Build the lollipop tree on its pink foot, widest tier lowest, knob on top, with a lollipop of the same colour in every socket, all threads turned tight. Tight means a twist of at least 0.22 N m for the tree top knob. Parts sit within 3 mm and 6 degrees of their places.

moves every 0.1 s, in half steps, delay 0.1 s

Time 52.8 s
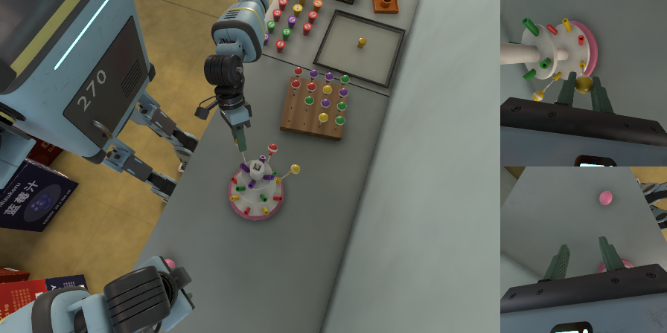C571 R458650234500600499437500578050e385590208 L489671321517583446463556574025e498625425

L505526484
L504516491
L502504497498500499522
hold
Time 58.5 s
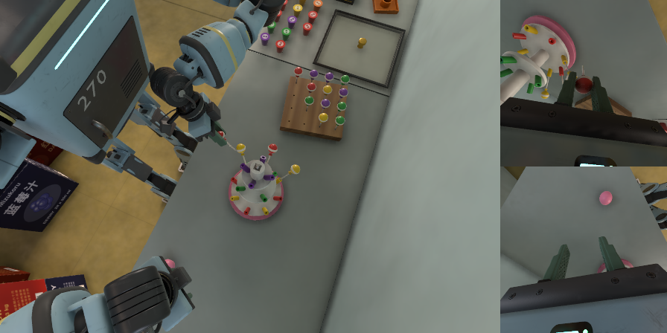C571 R458650234500600499437500578050e385590208 L473666317547586483490525596025e500615387

L482512414496508488500e469506420
L498518437497506491500e478504450
L505514467
hold
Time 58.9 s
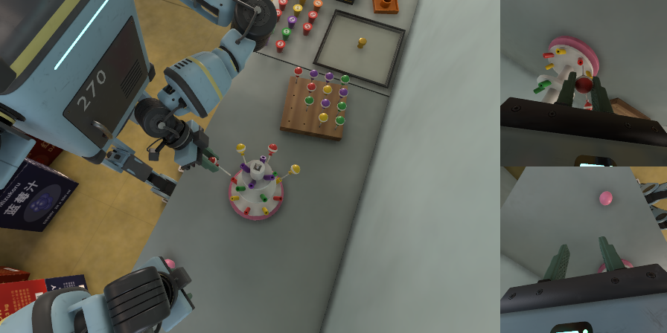C571 R458650234500600499437500578050e385590208 L472668306552583480495527596025e495616374

hold
hold
L501504498500504507500
L499506497497506515500
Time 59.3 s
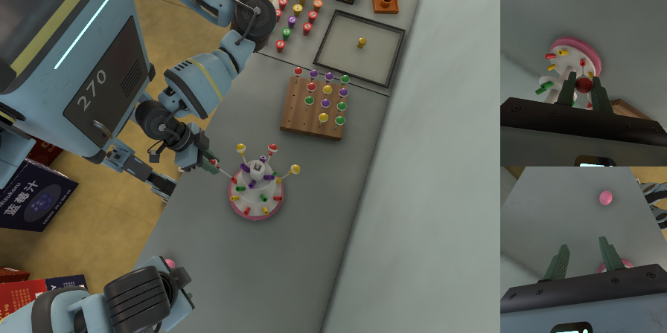C571 R458650234500600499437500578050e385590208 L472669306548585478496527596025e496616375

L501508498497506515500
L504510498498504511500
L508514496
L511518495
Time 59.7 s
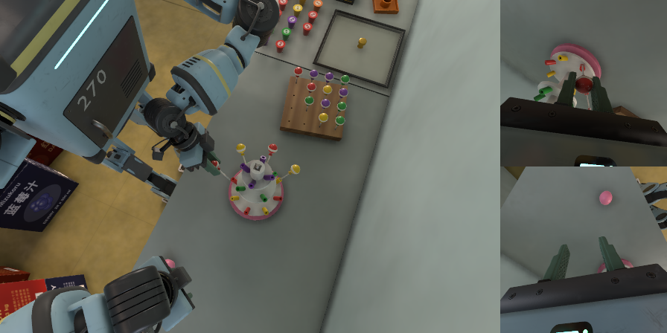C571 R458650235500600499437500578050e385590208 L473671305542588476496528596025e497617379

L513522494
L516522494
L509514497
L503506499
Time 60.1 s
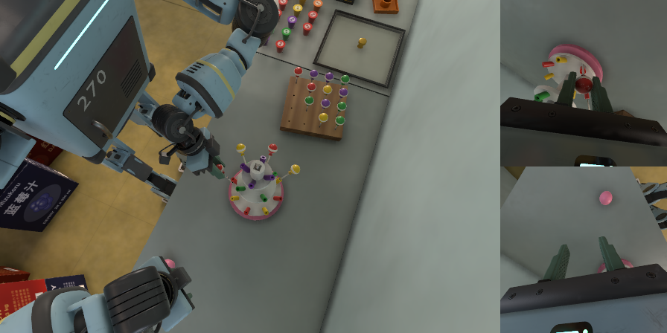C571 R458650234500600499437500578050e385590208 L476675304542587476496528596025e497619380

hold
hold
hold
L500500500500500500500
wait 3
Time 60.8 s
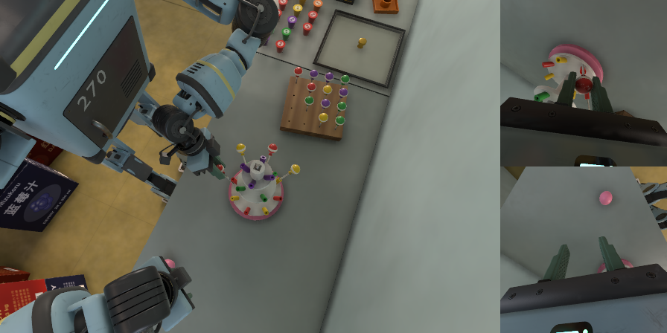C571 R458650234500600499437500578050e385590208 L476675304542587476496528596025e497619380

L500500500500500500522
hold
hold
hold
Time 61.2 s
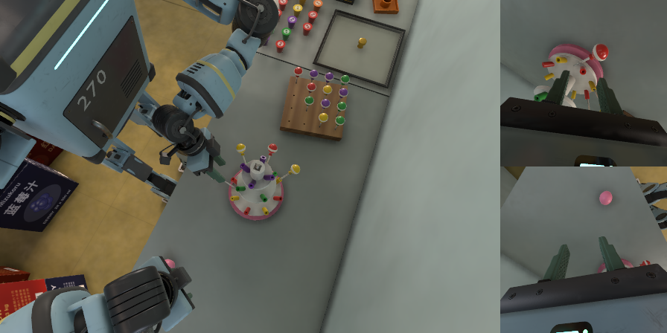C571 R458650234500600499437500578050e385590208 L476675304542587476496528596047e497619380

L497490505
L488464514501500503500
L499446528502498504500
L535450545504494505500e525468545
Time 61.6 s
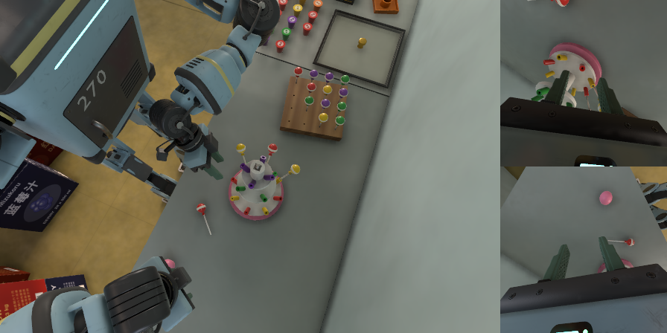C571 R458650234500600499437500578050e385590208 L475668307541588477495528596047e498616382

L569466555506490506497e530466570
L587480557506488509500e527472580
L593488551506488509500e522478576
L595494548509488508500e514480569
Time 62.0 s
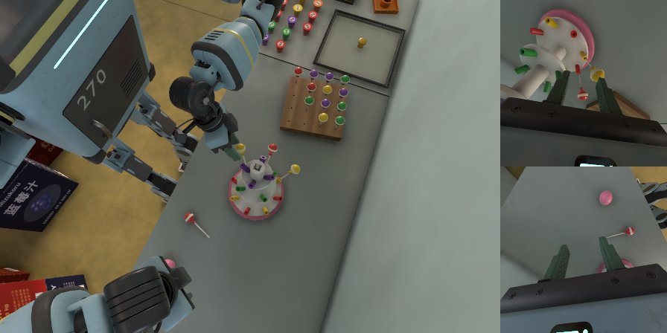C571 R458650235500600499437500578050e385590208 L494663320537592484485522596044e504610398

L597500542509488508500e509482559
L601504540507488507500e508484550
L599510539506488509500e504490541
L600508534506488509500
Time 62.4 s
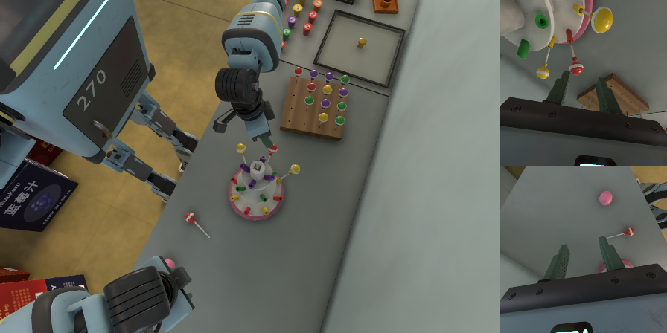C571 R458650234500600499437500578050e385591208 L515664329532595493475516596044e505607409

L601508533507488507497
L600514534507488507500
L601514533507488507500
L601512533507488507500
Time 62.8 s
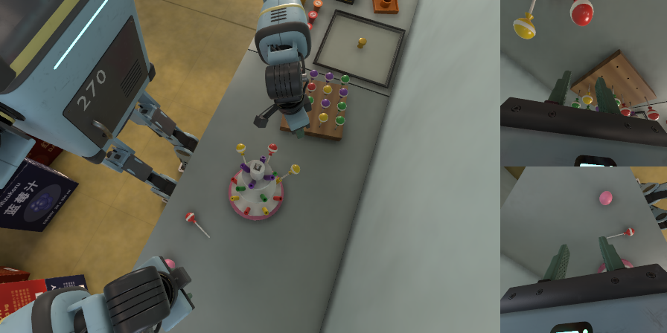C571 R458650234500600499437500578050e385590208 L536666336526597500466509594041e505606412

L599512531507488507500e502492482
L601512533507488507500
L596510532507488507497
L582510528506490506500
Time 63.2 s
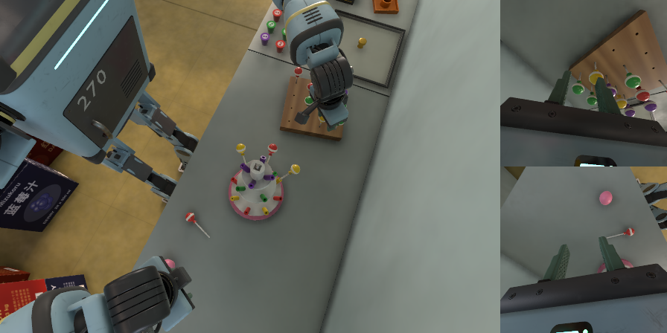C571 R458650234500600499437500578050e385590208 L555668343520598507459502591038e506606406

L561508521505492503500
L529504510
hold
hold
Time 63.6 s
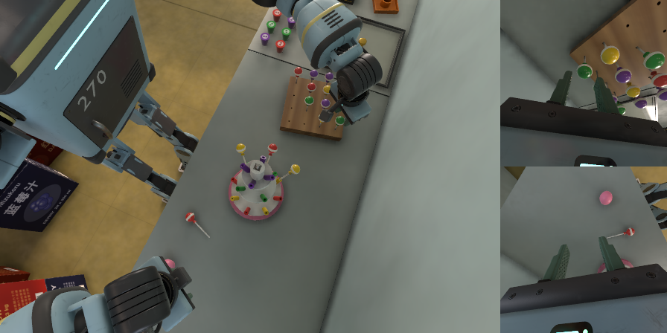C571 R458650234500600499437500578050e385590208 L562669345518598509455500590038e505606400

hold
hold
hold
L500522500
L499542502
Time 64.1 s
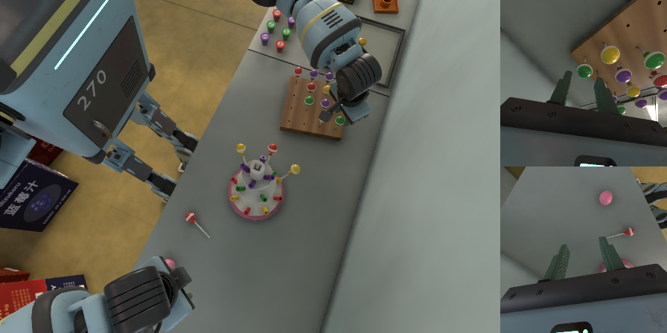C571 R458650234500600499437500578050e385590208 L563671345518598509455500589038e505607400

L501548503498500499500
L507536504
L505522503
hold
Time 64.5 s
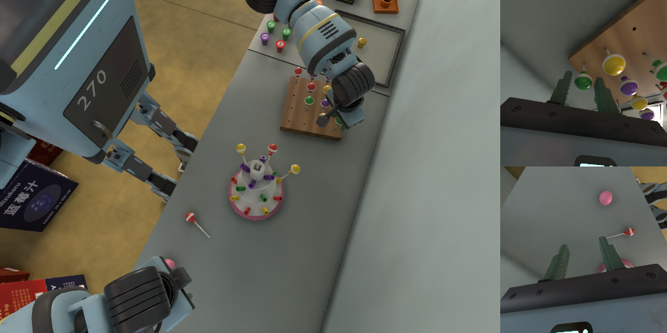C571 R458650234500600499437500578050e385590208 L563679346518598509455500589038e504611399

hold
L499500497501500498482
hold
L500500500
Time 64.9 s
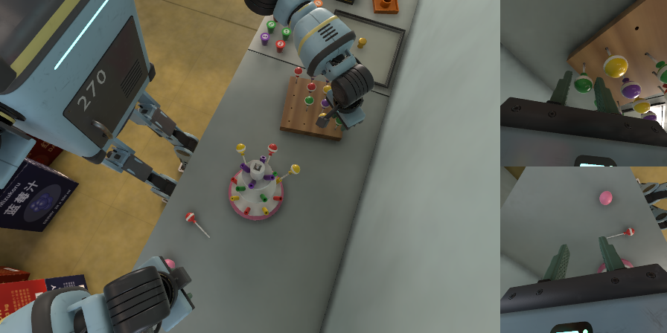C571 R458650234500600499437500578050e385590208 L563679346519598509455500589025e504611399

hold
L500494500
L500468500499500502494
L497438498e510464511
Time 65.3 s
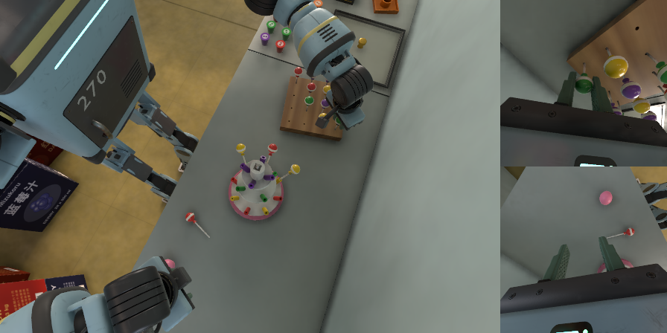C571 R458650234500600499437500578050e385590208 L563678346519598509455500589025e504610400

L484420485497500508500e509456504
L468424469496500514500e507464490
L449442447492500523500e501478472
L436456429490500529500e497486457
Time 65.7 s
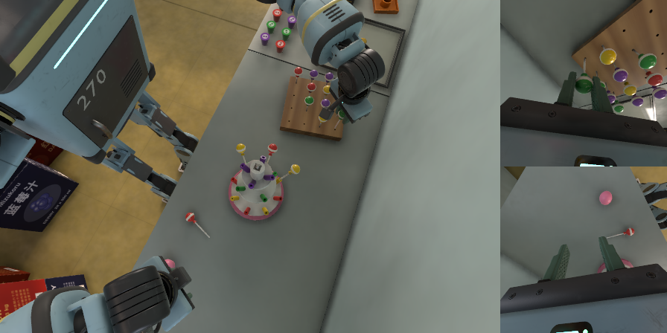C571 R458650235500600499437500578050e385590208 L558662341512599506455500590025e506602399

L429464422488500533500e493492448
L429464422488500533500
L429462422488500533500
L428466424488500533500
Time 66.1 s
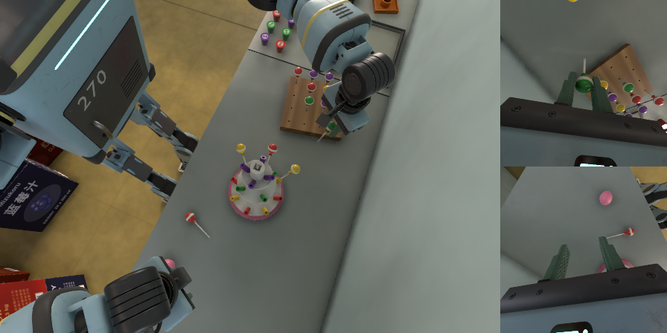C571 R458650234500600499437500578050e385590208 L544654325489599497456497590025e504601387

L428466424486500532500
L431466426487500530500
L440480439491500525500
L451496454493500517500
